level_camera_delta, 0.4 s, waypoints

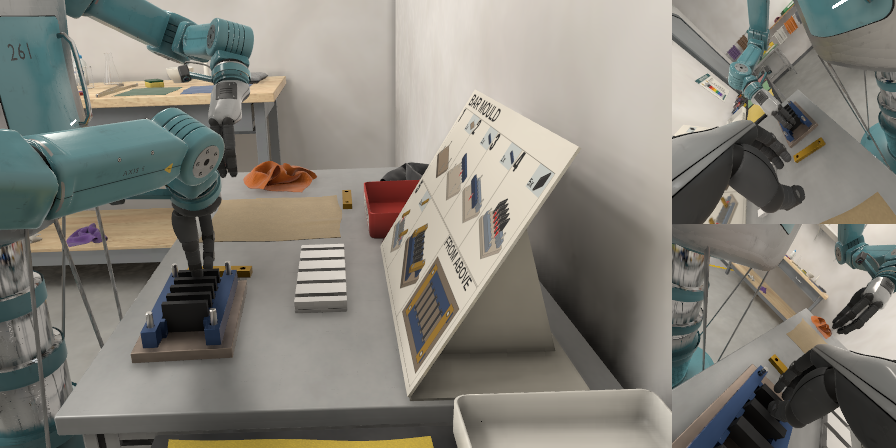R -203 325 744, -2 100 2, -10 -3 99, 12, tips 15 33 124, 21 60 125, 3 60 125. L -190 233 955, 0 100 -1, -11 1 99, 36, tips 15 -21 124, 21 -72 125, 4 -73 125. Base. Camera 383, -1 34 94, 100 3 0

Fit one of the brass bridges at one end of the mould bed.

R501464506500513500501t500499500i500500500m501501500 L500500517500499500501t500500500m500501500
